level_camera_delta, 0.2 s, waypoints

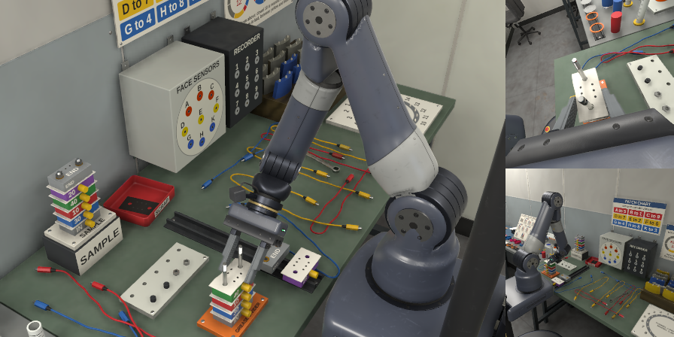R -21 835 806, -37 71 -60, -85 0 52, 48. Base. Camera 943, 1 59 81, 100 -1 0

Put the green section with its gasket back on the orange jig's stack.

R500501500500500500513 B500500500
